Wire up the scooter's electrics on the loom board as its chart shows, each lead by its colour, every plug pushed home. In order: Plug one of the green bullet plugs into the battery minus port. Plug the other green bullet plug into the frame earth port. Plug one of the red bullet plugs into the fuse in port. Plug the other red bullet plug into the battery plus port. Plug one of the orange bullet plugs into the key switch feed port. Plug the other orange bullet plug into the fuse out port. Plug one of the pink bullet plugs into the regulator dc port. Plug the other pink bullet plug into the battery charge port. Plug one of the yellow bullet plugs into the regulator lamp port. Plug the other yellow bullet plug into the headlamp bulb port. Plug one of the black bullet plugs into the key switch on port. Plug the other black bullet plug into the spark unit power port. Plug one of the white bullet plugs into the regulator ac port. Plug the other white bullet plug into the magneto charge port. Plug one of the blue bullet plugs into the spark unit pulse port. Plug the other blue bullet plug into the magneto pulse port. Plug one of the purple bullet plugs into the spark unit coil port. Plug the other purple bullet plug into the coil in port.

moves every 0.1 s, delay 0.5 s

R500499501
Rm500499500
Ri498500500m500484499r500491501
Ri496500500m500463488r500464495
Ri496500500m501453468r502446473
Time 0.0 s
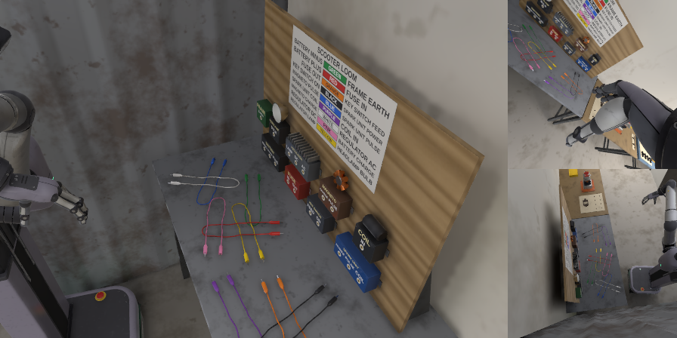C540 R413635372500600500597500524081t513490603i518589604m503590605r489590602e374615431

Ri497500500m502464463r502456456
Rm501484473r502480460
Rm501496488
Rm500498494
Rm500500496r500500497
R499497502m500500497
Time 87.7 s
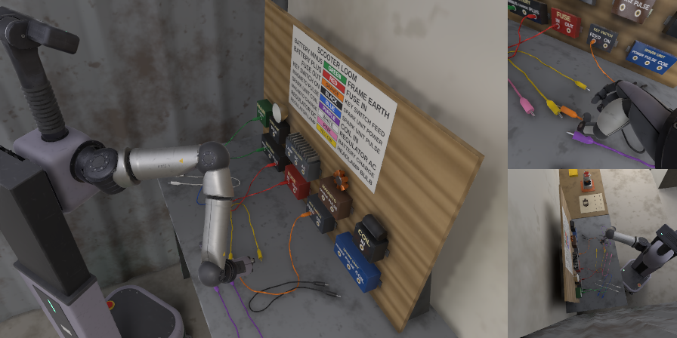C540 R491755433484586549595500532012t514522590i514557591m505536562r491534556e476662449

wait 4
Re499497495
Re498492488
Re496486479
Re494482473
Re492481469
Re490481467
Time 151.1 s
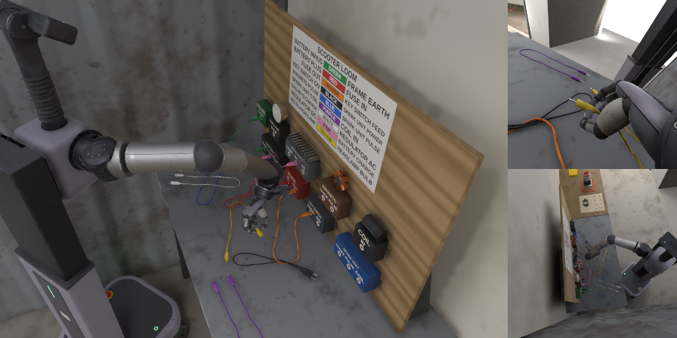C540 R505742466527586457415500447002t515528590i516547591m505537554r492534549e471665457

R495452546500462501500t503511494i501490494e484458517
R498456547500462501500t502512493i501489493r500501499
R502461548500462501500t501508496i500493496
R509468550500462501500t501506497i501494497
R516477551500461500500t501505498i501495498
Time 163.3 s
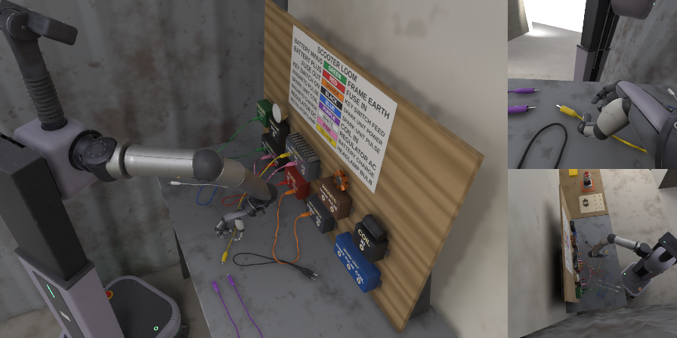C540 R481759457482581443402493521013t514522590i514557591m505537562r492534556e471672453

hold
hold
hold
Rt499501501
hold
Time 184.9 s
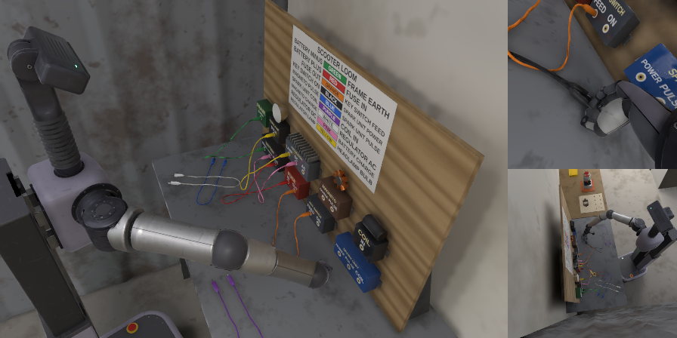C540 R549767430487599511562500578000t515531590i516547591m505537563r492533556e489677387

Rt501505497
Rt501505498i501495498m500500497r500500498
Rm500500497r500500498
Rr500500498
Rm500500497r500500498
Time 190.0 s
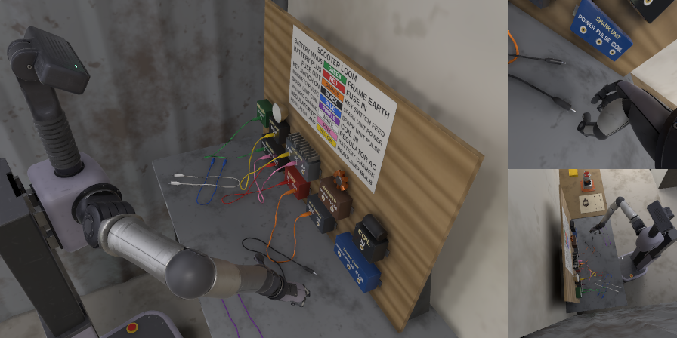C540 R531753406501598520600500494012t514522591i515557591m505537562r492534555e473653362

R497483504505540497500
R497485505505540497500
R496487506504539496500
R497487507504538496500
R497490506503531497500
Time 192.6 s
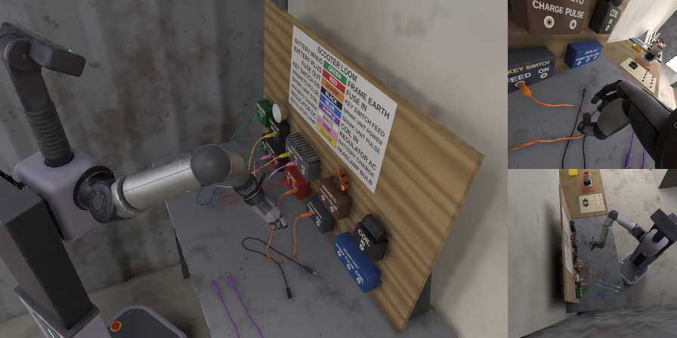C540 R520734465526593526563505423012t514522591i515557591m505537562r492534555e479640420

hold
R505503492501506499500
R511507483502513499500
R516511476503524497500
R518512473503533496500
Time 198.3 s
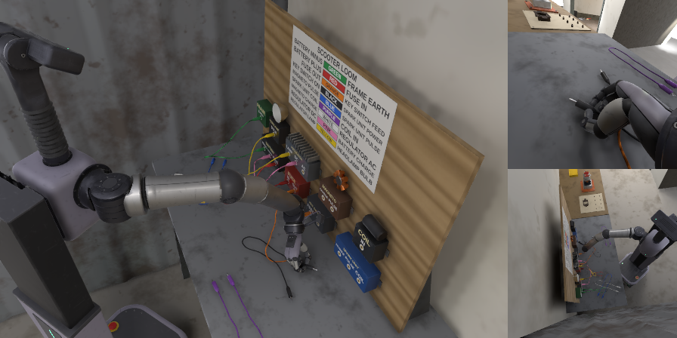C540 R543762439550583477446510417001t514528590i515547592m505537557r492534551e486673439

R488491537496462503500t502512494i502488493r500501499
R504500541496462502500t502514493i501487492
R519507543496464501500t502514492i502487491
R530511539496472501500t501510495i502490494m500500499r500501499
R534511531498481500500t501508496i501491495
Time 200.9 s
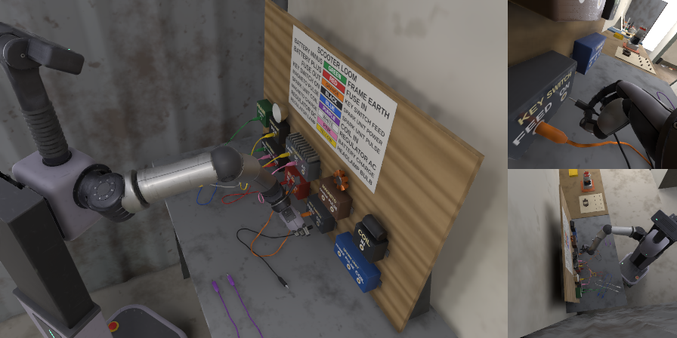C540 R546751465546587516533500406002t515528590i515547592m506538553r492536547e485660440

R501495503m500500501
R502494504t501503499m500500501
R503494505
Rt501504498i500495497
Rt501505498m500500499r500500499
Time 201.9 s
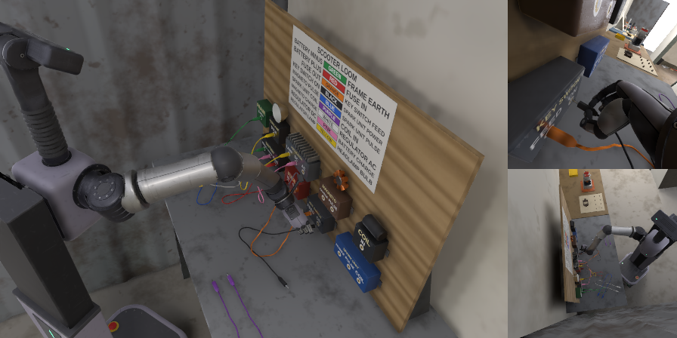C540 R548749467546587516533500406002t514528590i515548592m506537555r492536549e484660441

hold
R498499499
R496499498500499499500
R496499497500494497500t501506498i501494497
R496498497501488496500t501504499i501496498
R497498498501488496500t501503499m500500501r500499501
R499498499m500499502r500499502
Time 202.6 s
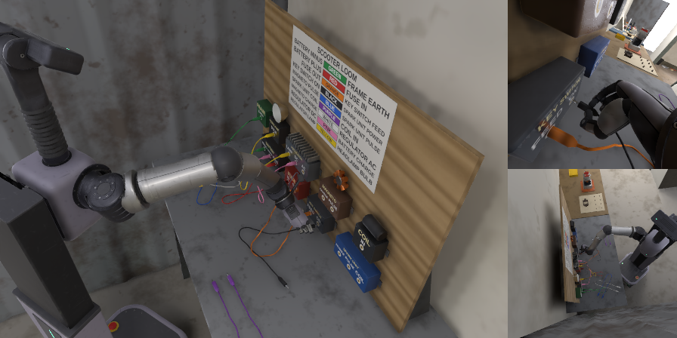C540 R548749467546587516533500406002t514528590i515548592m506538553r492536547e484660441

R501499501
R502499502m500500502
R503499502
R503499502
R504499502
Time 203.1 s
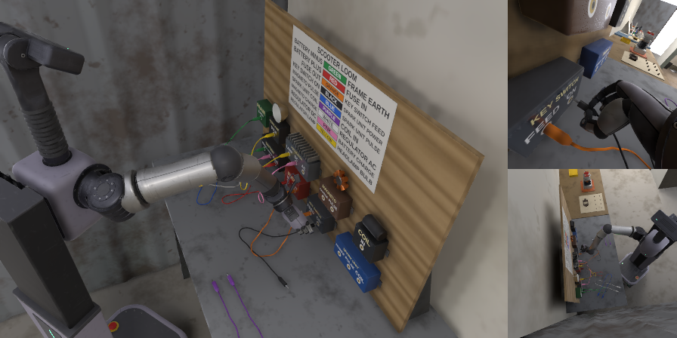C540 R547749466547585522542500409002t515528591i516547592m506538553r492536548e484658438

R504499503r500500501
Rt501504498
R502499502t501505498i500495497m500500499r500500499
Ri501494497m500500498
Rt501506497r500500498
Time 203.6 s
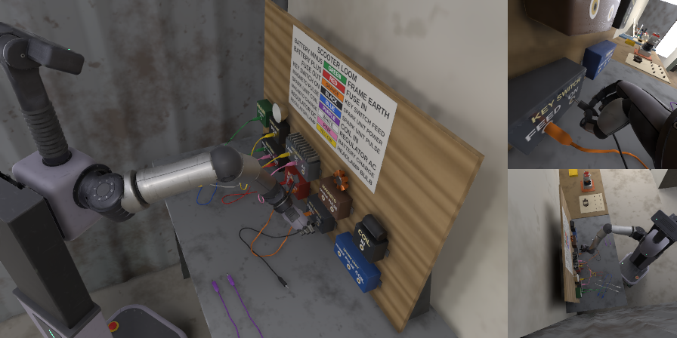C540 R549749466547585523544499410002t514528591i516547592m506537556r492536549e485658439

Ri502493496m500500498
Ri501493496r500501499
Rt502506497
hold
hold
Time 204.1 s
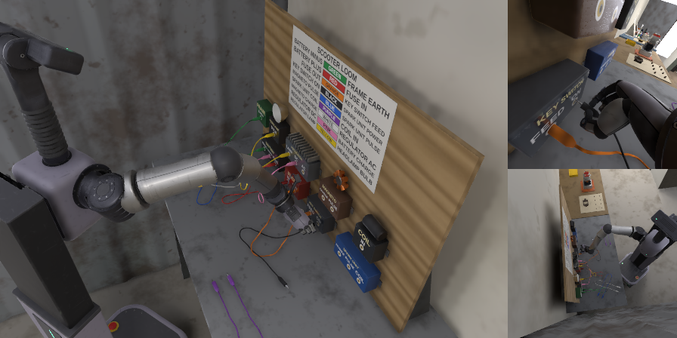C540 R549749467547585523544499410002t514528590i515547592m506537554r492536548e485659439

hold
R498499499
R496500498500501500500
R496503498499507502500
R496507499499512504500t501505498i501496497
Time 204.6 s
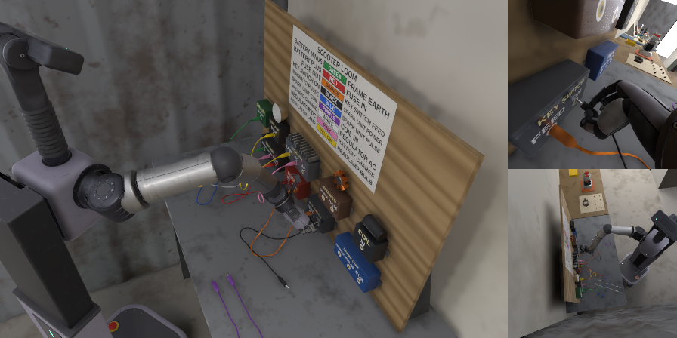C540 R550749467547585523544499410002t515528590i515547592m506537553r492536547e485659439

R497507501499512504500t500503499i501497499m500500501
R498504502499508503500m500500502r500499501
R500501502r500499502
R501500501i500497498m500500502
R502499501
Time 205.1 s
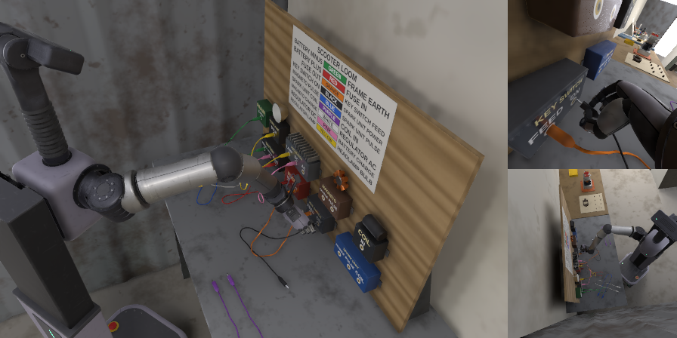C540 R549750466547586520540500408002t515528590i515547592m506537553r492536547e485660440

R502499502
R501497502
R501496501
R501495501t501504498i501496498
R502494500m500500499
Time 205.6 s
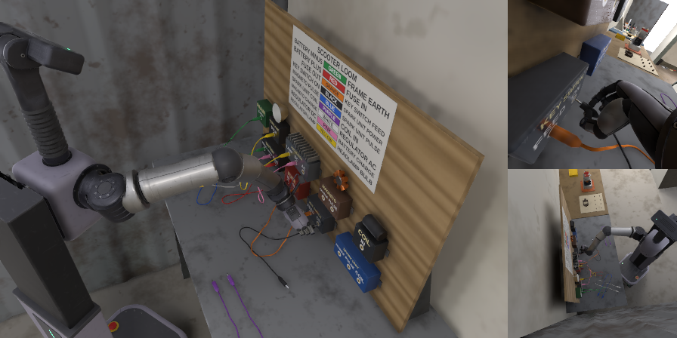C540 R549751467546587516533500406002t515528591i515547592m506537555r492535549e484662442

R503494501t501503499
R503494501i500497498m500499500
Rm500500501
Rt501504498i501496498
Rt501505498
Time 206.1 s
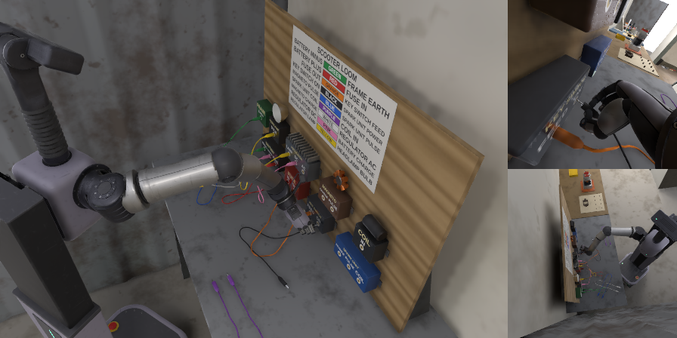C540 R550750467546587516533500406002t515528590i516547592m506537556r492535549e484662442

Ri501495498m500500499r500500499
Rt501506497i501494497m500500498
Rt501507497r500501498
R500499500i501493496m500501498
hold
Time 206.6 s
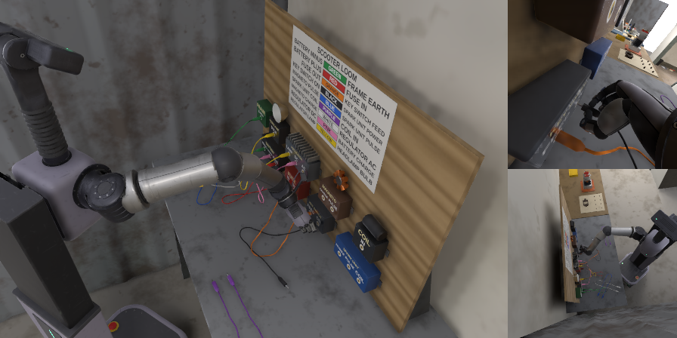C540 R551749467546587516533500406002t514528590i516547592m506537556r492535549e484662442

R500499500501500499500t502509496i502491495
R500499500503500492500t503517490i503485489m500499501r500499501
R499499500506500484500t504524484i504479482
R499499501508499477500i503478481
R499500501509500475500t505525483m500501499r500501499
R501500501507500481500
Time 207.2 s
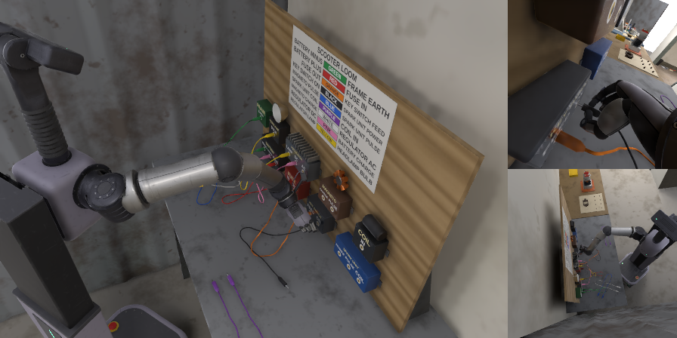C540 R551749468546587516533500406003t514528590i515547592m506538553r492536547e484662442

R502500502504500488500t505524483i505478482
R504499503t505525483
R505498504t506526481i506476480
R506498505
R508499506
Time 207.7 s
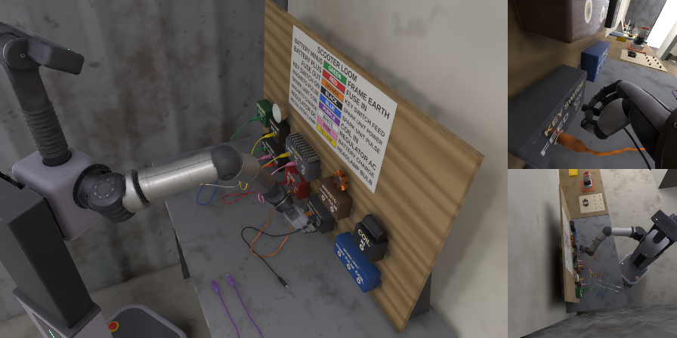C540 R551749468564573522533500406002t513528591i516547592m506538554r492536547e484662444

R508499506
R509499507
R509499507
R509500507
R509500507
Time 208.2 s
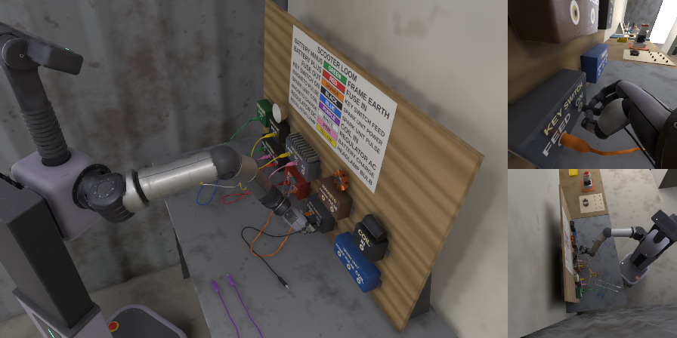C540 R553749469569568524533500406002t513529591i515547593m506538553r492537547e484663446

R509500507
hold
hold
hold
R504500503
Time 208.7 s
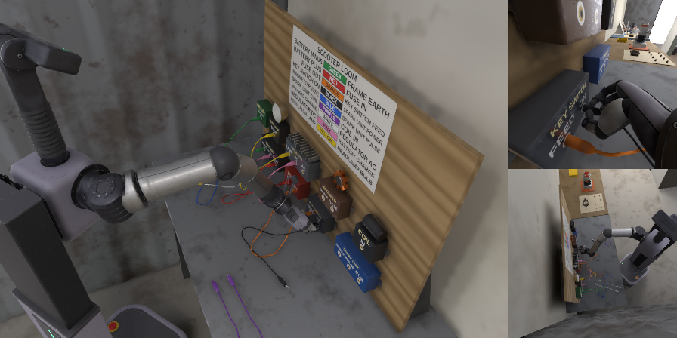C540 R554749469569568524533499406001t512529591i515548593m506538553r492537547e483664447

R500500499
R498499497
R497499497
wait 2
Rt506522485i506478482m500500499
R498499498t505519489i505481486r500500499
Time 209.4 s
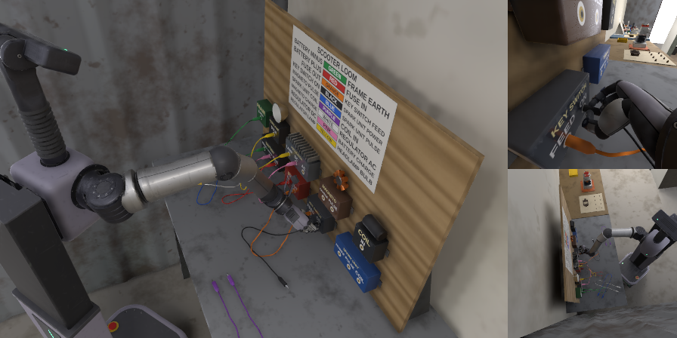C540 R554749469569568524533500406001t512529591i515548593m506538553r492537547e484663446

Rt505520488i505480485
Rt505522485i505478482
Rt505525482i506477480r500500501
Ri506477479
Rt504520488i504483486m500499503r500499503
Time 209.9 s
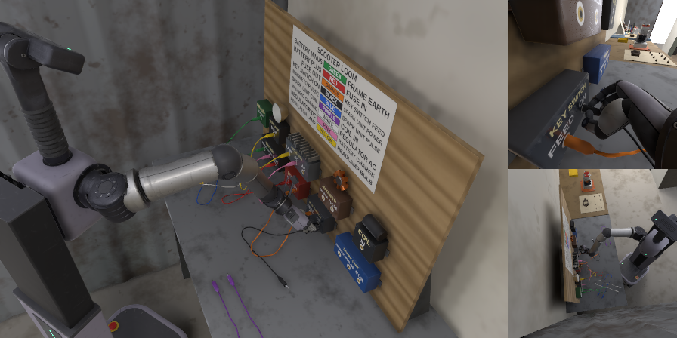C540 R553749469569568524533500406002t513529591i515547594m506538552r492537546e484663446

Rt502506496i501498494m500499505r500499504
Rt501495499i499509498m500499508r500497506
Rt502493499i499511498m499501506r500499505
Rt501492500i499511500r500499506
Rt500496500i499504500m500500502r500500506
Rt500499500m500499502r500500506
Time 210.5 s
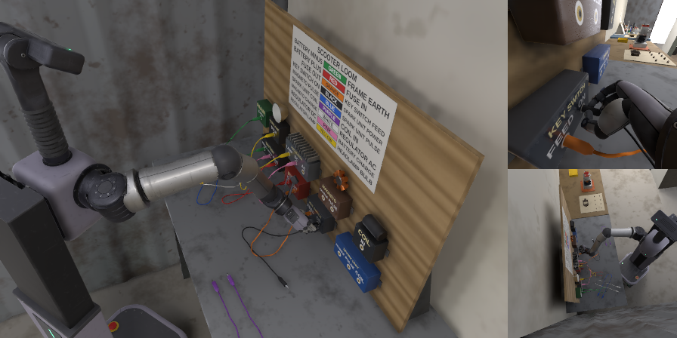C540 R553749469569568524533500406002t513528591i515548592m506537556r492536549e484663446

R498499500t500501500m500499502
R493495497r499500503
R486489494500502500500m500499501r499500501
R471480486499510501500m500500501
R458473479499519502500r500500499
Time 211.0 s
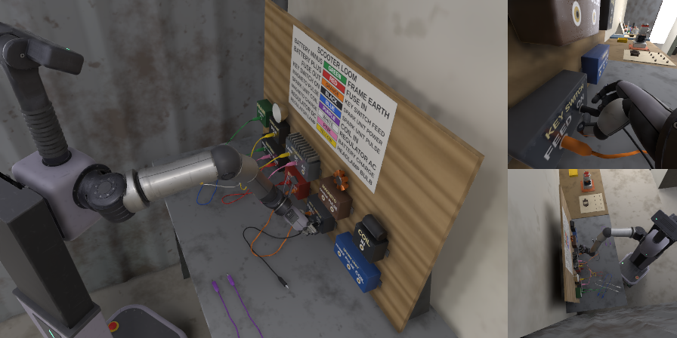C540 R553749468569568524533500406014t514521591i514558591m505537561r492534556e484663445

R452474473498528504500r500500497
R452480470498534505500
R457489470498537506500
R462497470498539506500m500500499
R466503471498540506500
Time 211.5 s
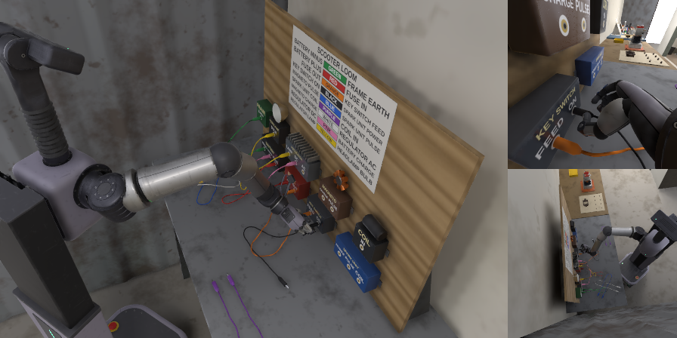C540 R547744465570569519526500403012t514522591i514557591m505536563r491534558e483657443

R470508471499540507500
R474513472500540507500
R477518471501540507500
R481523471501540506500
R484528473501538506500
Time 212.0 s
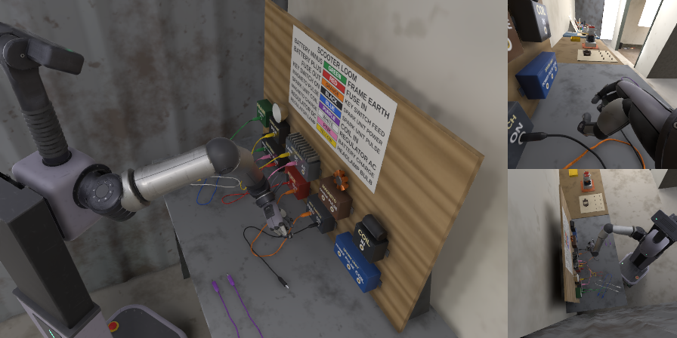C540 R530740451565574481474497403012t514522591i514557591m505537562r491534556e483654440

R489531476502533504500
R494531481502526503500
R497523487502517502500
hold
hold
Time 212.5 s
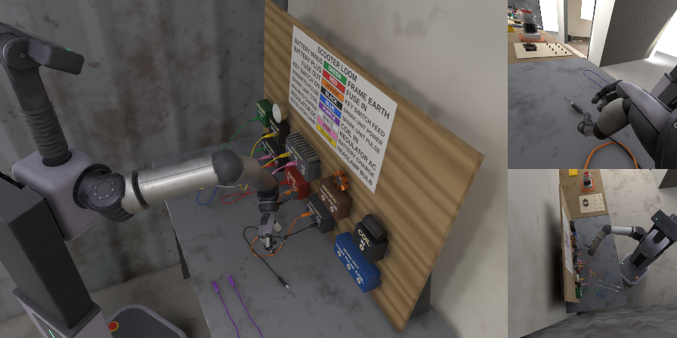C540 R521749439540579454430494429012t514522591i514557591m505537562r491534556e486664439

R499501499500501500500
hold
R499499500
hold
hold
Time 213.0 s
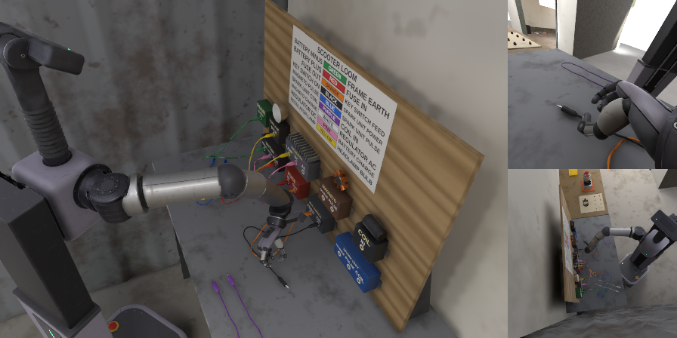C540 R520756435529581449418493443012t514522591i514557591m505537562r491534556e486672438

R505509490
R510519481
R512526478
R510527482
R505521489
R502515495
R500509498
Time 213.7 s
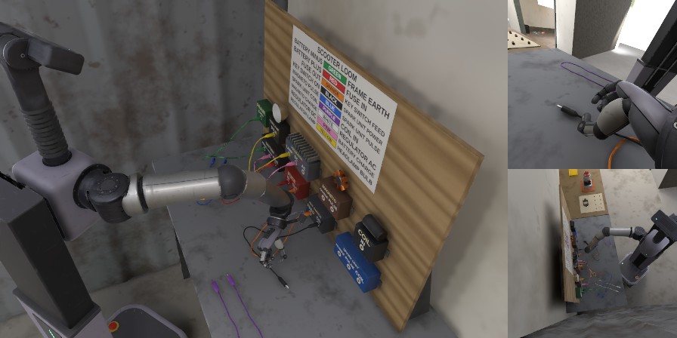C540 R521758433529581448418493444012t514522591i514557591m505537562r491534556e486675438

hold
R499501499
hold
hold
Rt499504500i500496500
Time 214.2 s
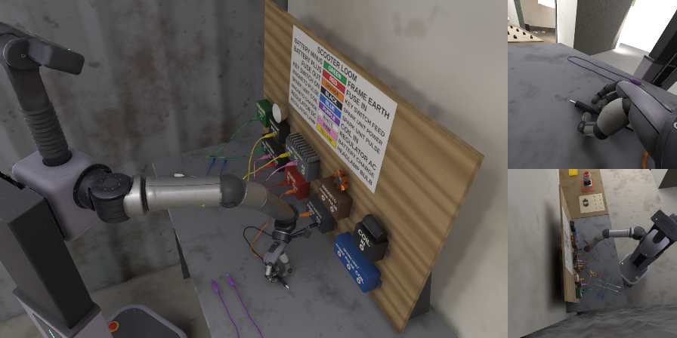C540 R524767428529581448418493444012t514522591i514557591m505537562r491534556e486682439

hold
Ri500496500
Ri500495500
Rt499502500
Rt499499500i500495500
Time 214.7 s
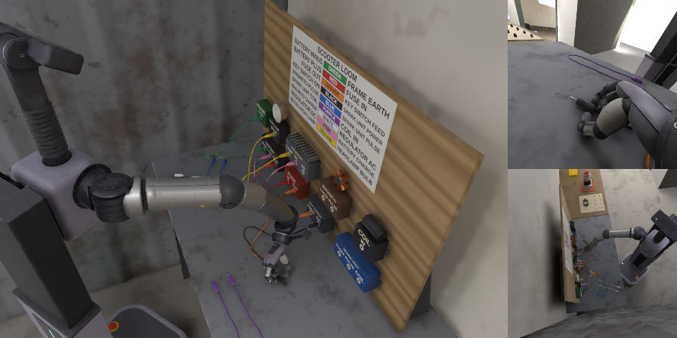C540 R524767428529581448418493443012t515522590i514557591m505537562r491534556e486682439

Rt499497500i500495500
Ri500495500
Ri500497500
Rt500505499i501496497r501500499
Rt501511497i502491494m500500498r501500498
